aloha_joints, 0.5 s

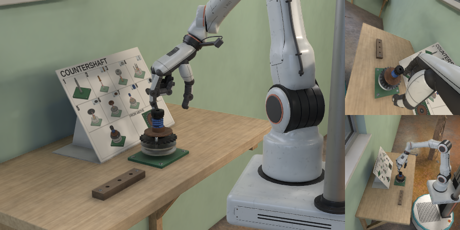R joints 46 10 112 22 74 -129, 476 -234 159, 1 0 -100, 76 65 1, 49, tips 22 20 176, 18 119 178, 8 62 105, -14 57 94, -30 56 84. Torso joints 491. Base. Camera -124 1343 652, 34 -89 -30, -94 -35 -2
[0.802, 0.171, 1.956, 0.384, 1.299, -2.257, 0.36, 0.022, 0.020, 0.176, 0.018, 0.119, 0.178, 0.008, 0.062, 0.105, -0.014, 0.057, 0.094, -0.030, 0.056, 0.084, 0.491, 0.000, 0.000, 0.000]

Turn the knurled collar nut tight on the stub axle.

[0.780, 0.172, 1.957, 0.272, 1.442, -2.445, 0.32, 0.022, 0.020, 0.176, 0.022, 0.110, 0.178, 0.008, 0.062, 0.105, -0.014, 0.057, 0.094, -0.030, 0.056, 0.083, 0.491, 0.000, 0.000, 0.000]
